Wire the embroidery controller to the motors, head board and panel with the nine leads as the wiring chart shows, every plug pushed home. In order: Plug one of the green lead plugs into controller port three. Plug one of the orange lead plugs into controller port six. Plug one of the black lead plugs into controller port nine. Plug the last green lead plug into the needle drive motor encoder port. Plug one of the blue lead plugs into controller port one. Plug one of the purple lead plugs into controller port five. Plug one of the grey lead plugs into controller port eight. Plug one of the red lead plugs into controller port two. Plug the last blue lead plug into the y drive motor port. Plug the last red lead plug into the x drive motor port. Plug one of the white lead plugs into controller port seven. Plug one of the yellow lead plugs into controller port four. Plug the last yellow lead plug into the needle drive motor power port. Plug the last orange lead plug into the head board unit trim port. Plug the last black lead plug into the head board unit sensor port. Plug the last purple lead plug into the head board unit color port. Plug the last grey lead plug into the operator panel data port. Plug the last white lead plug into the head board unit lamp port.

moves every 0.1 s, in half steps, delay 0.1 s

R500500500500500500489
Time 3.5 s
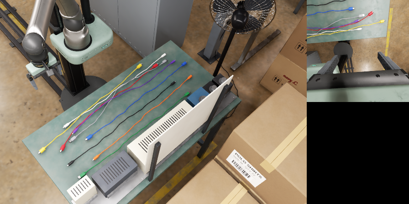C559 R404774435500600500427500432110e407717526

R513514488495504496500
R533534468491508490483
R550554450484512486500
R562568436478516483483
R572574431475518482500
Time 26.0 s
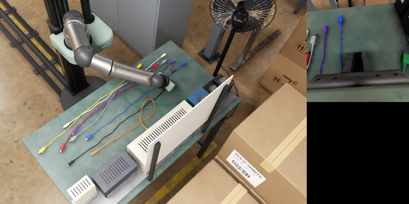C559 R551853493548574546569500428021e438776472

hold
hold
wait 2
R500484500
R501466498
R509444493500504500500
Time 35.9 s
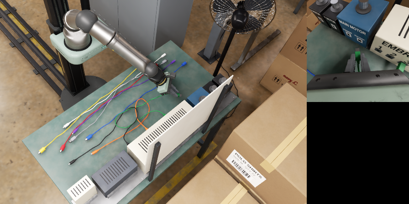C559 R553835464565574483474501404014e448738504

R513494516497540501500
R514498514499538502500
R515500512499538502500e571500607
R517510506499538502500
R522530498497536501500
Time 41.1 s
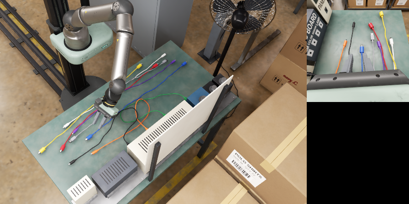C559 R450835411457575449424500565026e479751525

R466540481499524502500
R486526493499514502500
R496508499500504500500
hold
hold
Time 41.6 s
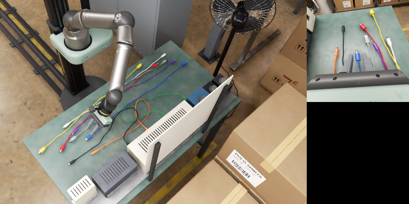C559 R443841407449574456435500576026e481761515

hold
hold
R496520494500488500500
R493538489500480500500
R493542491500486500500
R496538494
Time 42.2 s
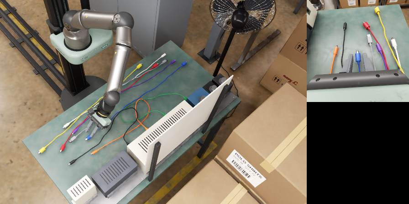C559 R442847406454574452428500569026e480761513

R498530499
R500518500
R500508500
R500504500
hold
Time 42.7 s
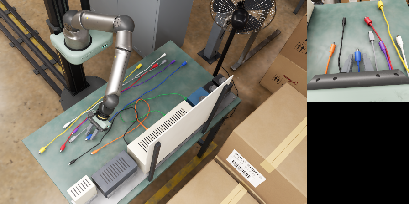C559 R442852405454574451428500569026e481764512

R502500501500500500474
hold
hold
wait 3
R500484500
R501466498
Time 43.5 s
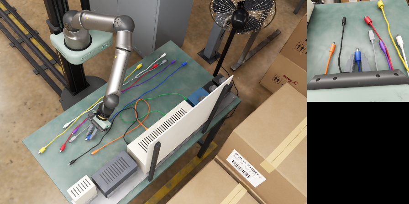C559 R442852405454574451428500569016e481763512

R506444489500496500500
R513426481500490500500
R531412486500484500500
R553408496500476500500
R579424518500468500500
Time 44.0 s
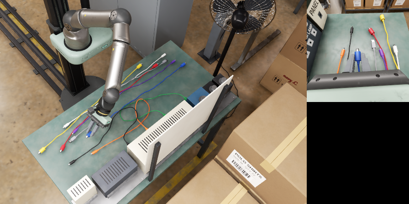C559 R448833403459574447421500561016e475751518

R594446539500464500500
R602466553499462502500
R604478558500462500500
R606484560500462500500
R607488563500462500500
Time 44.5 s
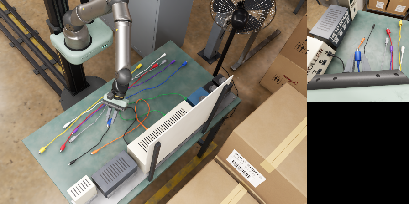C559 R472821413477574437406500534016e473741532

R607494563500462500500
R605498562500460500500
R607504563500458500500
R607510563500458500500
R607516563501458498500
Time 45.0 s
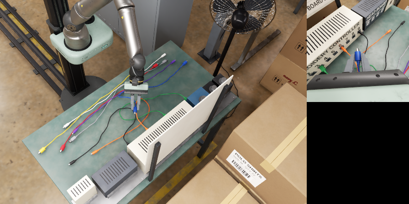C559 R504820433505574433400499492016e469734546

R607520563501458498500
R605524562500458500500
R607526563500458500500
R603534557501458498500
R594546545501458498500
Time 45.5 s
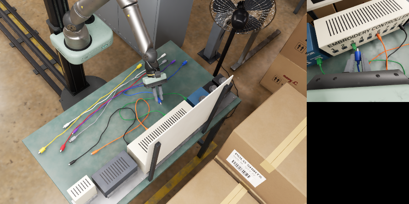C559 R531826448529574439410499457016e469733545

R571560520501464498500
R544566495501474498500
R528552481500484500500
R521534478500492500500
R512516485
